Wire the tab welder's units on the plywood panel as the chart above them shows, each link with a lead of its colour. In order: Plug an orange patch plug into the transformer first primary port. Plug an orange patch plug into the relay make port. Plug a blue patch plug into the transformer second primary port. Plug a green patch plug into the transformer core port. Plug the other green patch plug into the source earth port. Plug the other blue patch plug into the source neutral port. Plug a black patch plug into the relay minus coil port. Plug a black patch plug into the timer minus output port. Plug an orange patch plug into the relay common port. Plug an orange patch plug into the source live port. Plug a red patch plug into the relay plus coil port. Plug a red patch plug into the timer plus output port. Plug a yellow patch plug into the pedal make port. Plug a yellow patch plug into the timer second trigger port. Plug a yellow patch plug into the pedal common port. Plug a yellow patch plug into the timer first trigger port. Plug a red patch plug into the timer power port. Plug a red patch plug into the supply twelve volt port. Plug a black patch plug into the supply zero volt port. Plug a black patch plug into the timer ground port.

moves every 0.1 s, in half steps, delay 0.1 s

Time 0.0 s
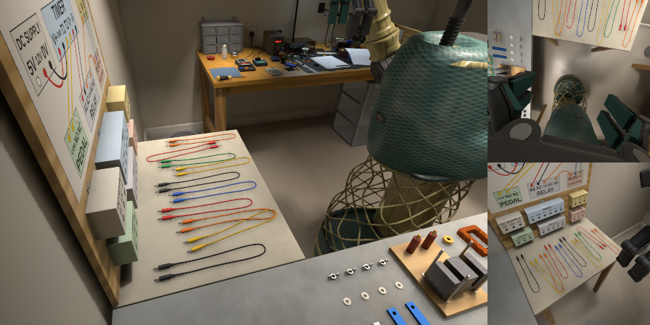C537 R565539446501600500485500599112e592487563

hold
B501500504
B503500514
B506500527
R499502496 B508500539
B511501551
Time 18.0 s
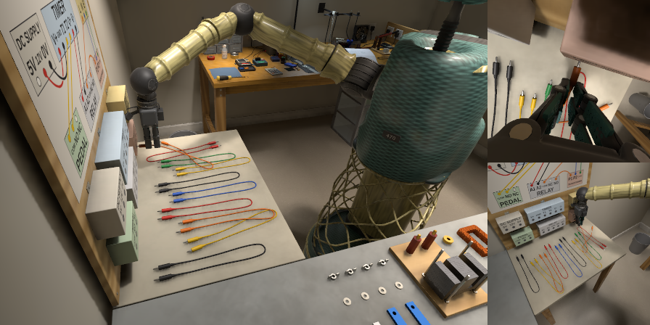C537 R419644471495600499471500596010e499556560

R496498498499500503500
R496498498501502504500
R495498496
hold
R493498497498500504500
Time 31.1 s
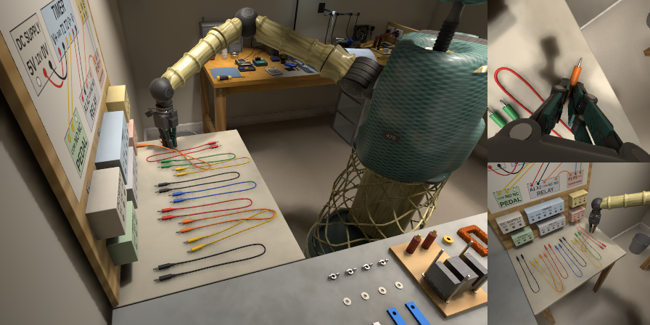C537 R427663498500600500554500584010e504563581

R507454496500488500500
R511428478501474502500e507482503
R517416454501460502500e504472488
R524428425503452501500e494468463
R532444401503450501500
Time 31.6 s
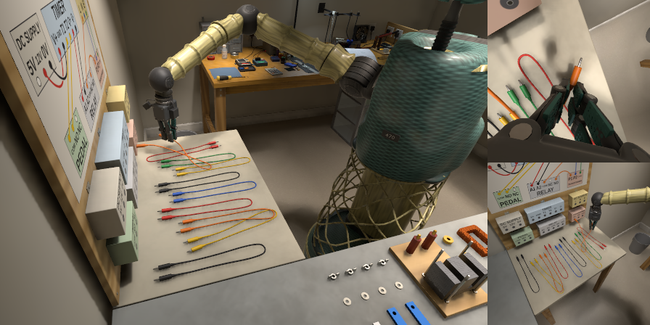C537 R429648492499600500533501594010e505557578

R534462390501448502500
R534470385498448501500e483476429
R534478385498448501500e482486427
R527488390498450501500e483490425
R510512408498464501500e482500427
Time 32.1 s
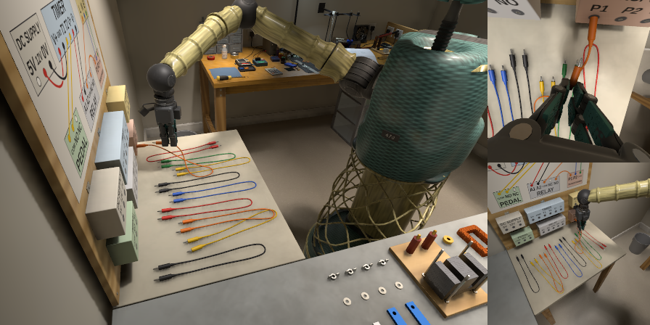C537 R438639461498600500485499599010e501549557

R492532431498480501500e482510435
R475536459
R469522480498498501500
R481508493
hold
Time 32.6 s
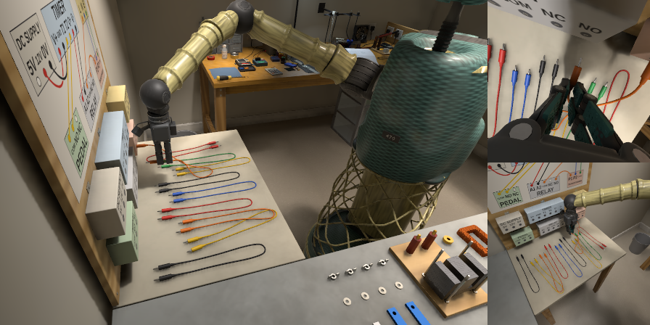C537 R434645447498600500471500596010e497552545

hold
hold
hold
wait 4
R503496498
hold
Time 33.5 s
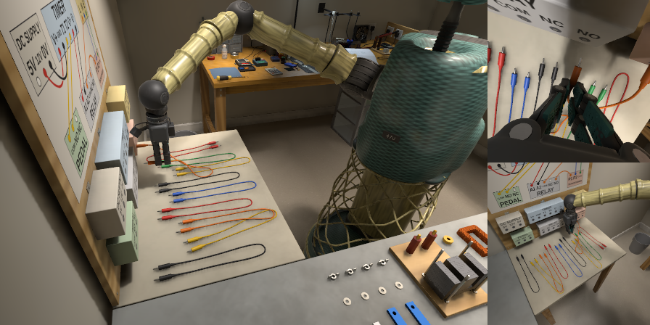C537 R434645447497600499471500596010e497552545

hold
hold
R493494493
R485490486
R483494485
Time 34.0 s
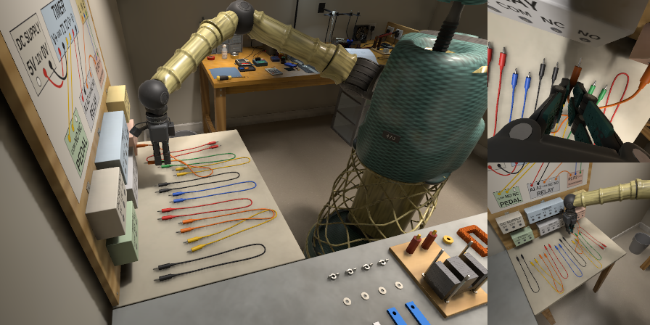C537 R433644446497600499471500596010e497552543

R482498491
R484498494
R487498495
R489498495
R492498498
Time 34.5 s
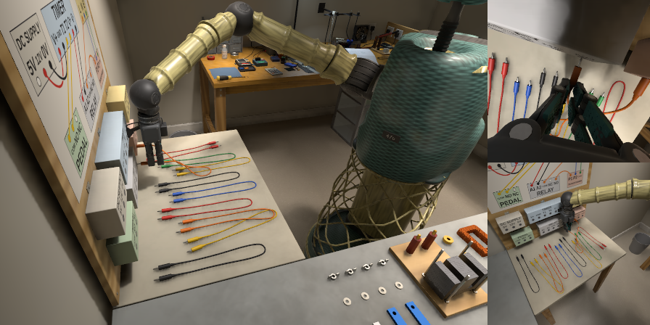C537 R428644444498600499471500596010e496552539

R494498499
hold
hold
R493500497498500504500
R488500496499500506500
R488498496
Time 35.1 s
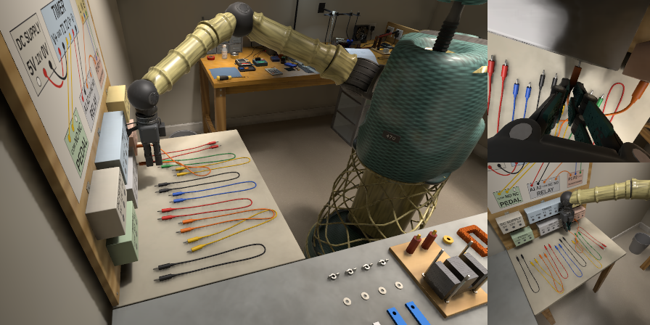C537 R427644444497600499471500596010e496553539

R485498496e496508498
R484498494498500504500
R484500494
hold
hold
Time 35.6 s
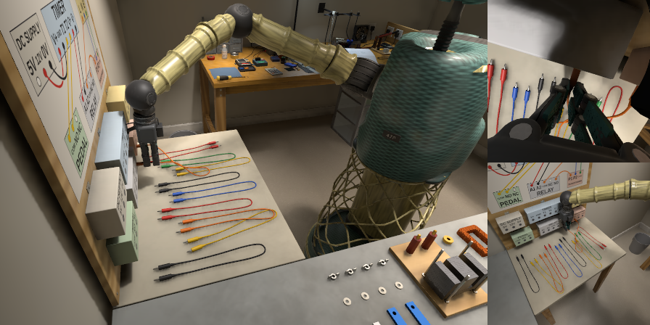C537 R425644444497600499471500596010e495554538

R494500499
R499500498499500503514
R500500500499500503500
hold
R503496501
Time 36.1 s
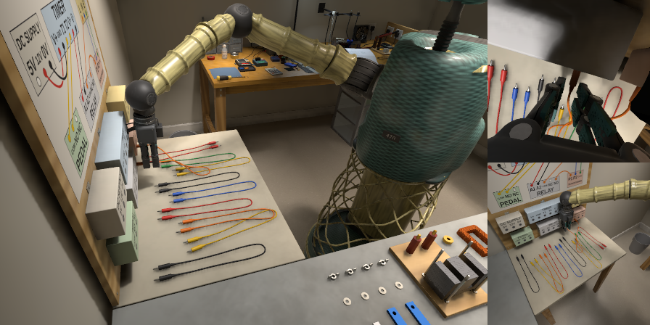C537 R425644444495600499471500596024e496553539

hold
hold
hold
R506474501
R514446500
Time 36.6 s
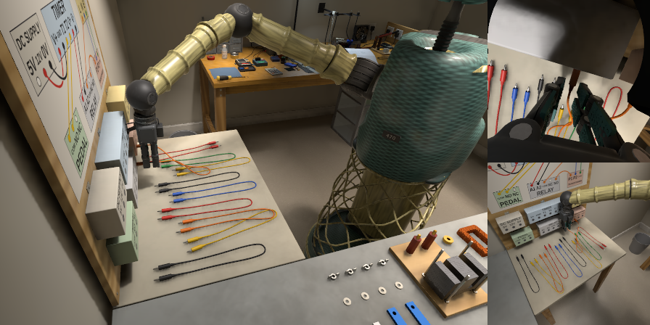C537 R425642444495600499471500596024e496552539

R547438495500498500500
R579450485501498497540e517468525
R598480470501498497540e512478514
R606514453502496496540e507484493
R604538439502496496528e501490470
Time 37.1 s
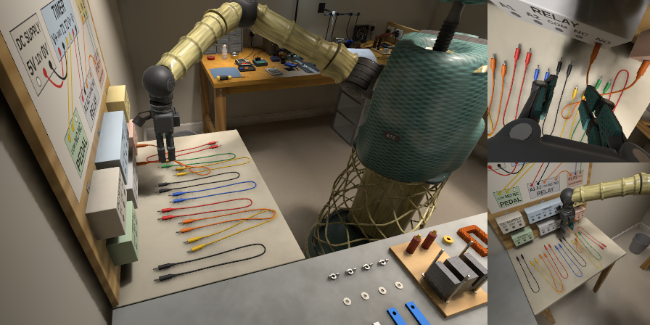C537 R446634438496600499469500595070e500545542

R599546433502496496500e499494455
R590550434501496494500e496500447
R576554441499496496500e494506448
R548554460501496497500e493512461
R524550482
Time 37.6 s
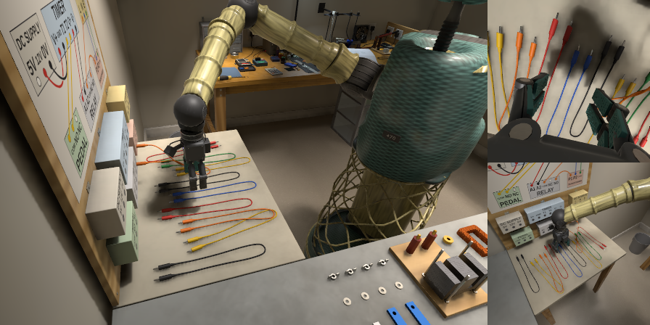C537 R467648422499600501466499594078e499545530

R507530496499498498500
hold
hold
hold
hold
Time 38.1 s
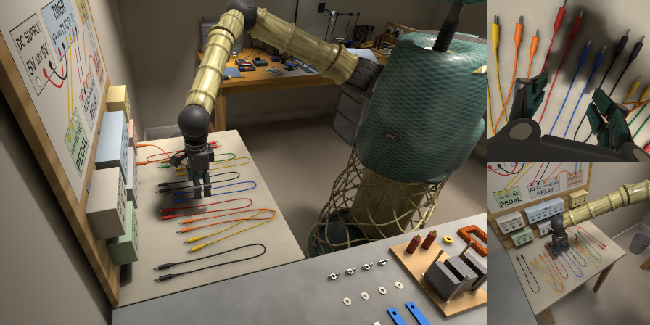C537 R468652422500600500465500594078e498546528

hold
R479504497500504500460
R459512494500506500460
R457528493500506500460
R465540495500506500460
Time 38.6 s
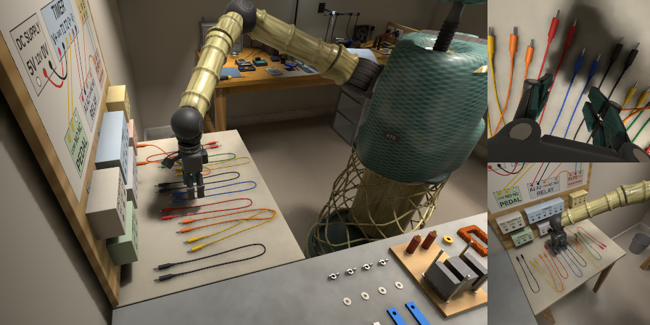C537 R461655421500600500468500595040e497549525

R481540496500504500481e489528488
R496532498
R503524501
R503516501
hold
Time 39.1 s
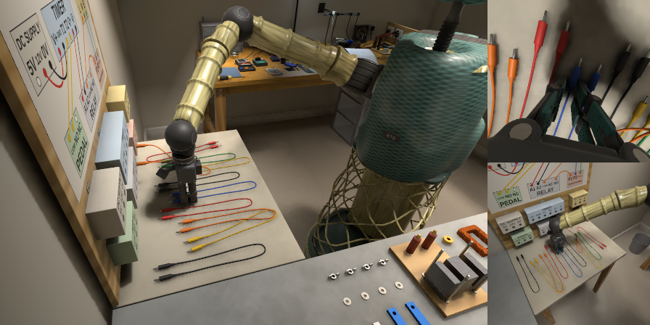C537 R459663421500600500470500595021e495553523

hold
R503504501
R506504501500500500490
R506504501500500500490
R503504501499500503483
hold
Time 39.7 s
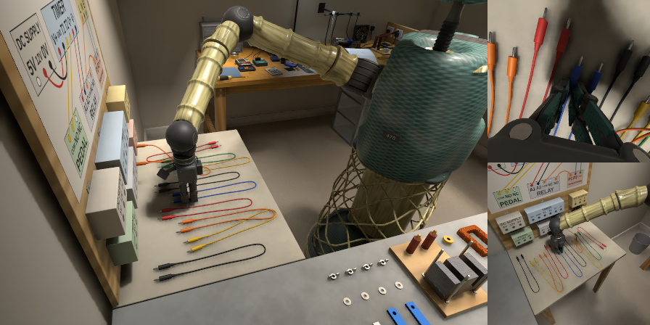C537 R459663421500600500470500595011e495553523

R502504499500500500500
hold
hold
hold
R504478502
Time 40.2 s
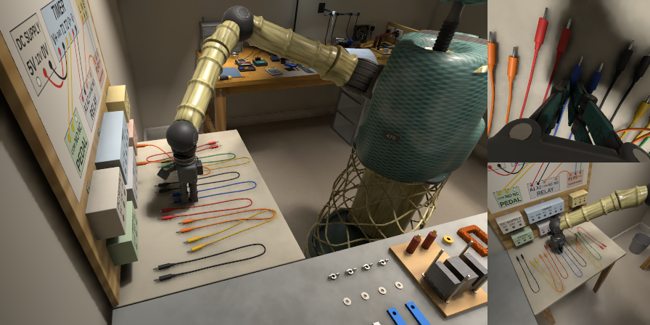C537 R459663421500600500470500595010e495553523

R503450508
R493424529e510472544
R484418554501500502500e510476568
R468434582e511484587
R455454601501502502500e512496596
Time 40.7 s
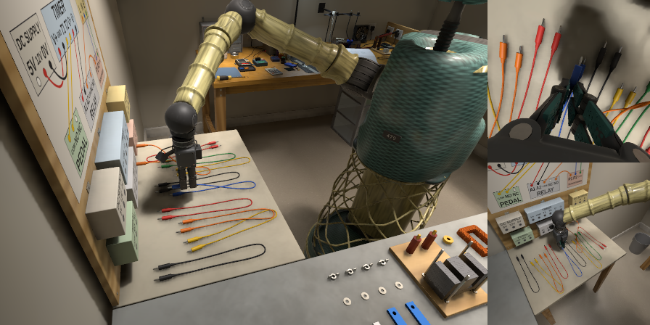C537 R457647429498600500470500595010e498547538

R450468609e511506599
R450474611501500502500e513512598
R450478611499500503500e513516595
R449484614e516522591
R446486614e516526584
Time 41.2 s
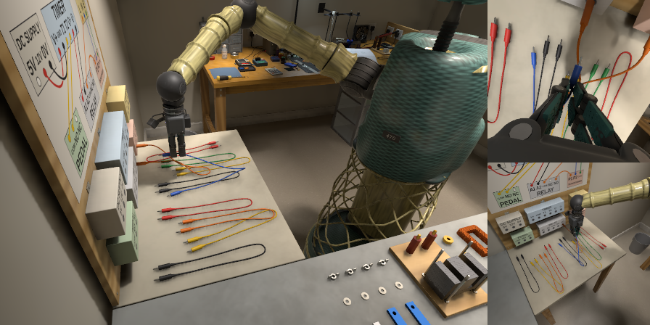C537 R443639459497600498470501596010e502551564

R444492610501502502500e514530575
R445508593e510528554
R446526570e502526528
R452530533e493516497
R461524503e489506476
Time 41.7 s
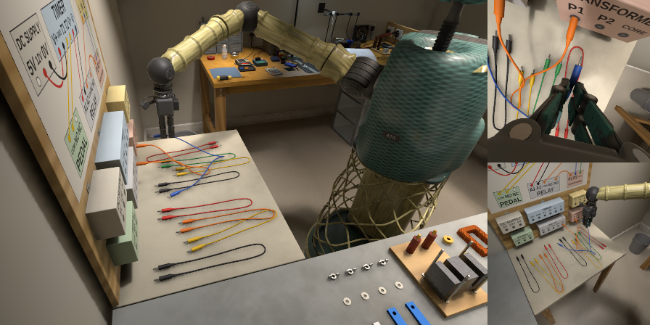C537 R429642483497600498471501596010e503558576

R478512493502500503500e490502478
hold
R502496499
hold
hold
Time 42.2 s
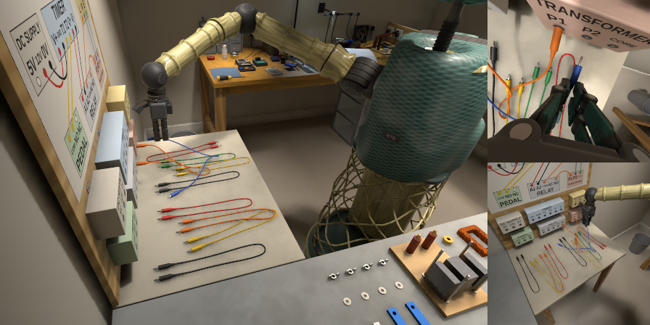C537 R424644483495600499471500596010e502558573

hold
hold
hold
hold
hold
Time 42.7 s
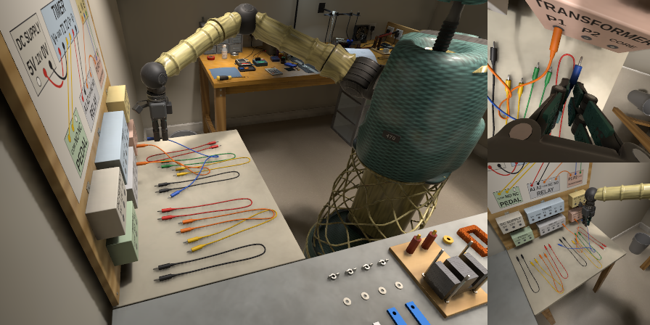C537 R424644483495600499471500596010e502558573

R493498493
R485498488
R481498486
R480498492
R482498495
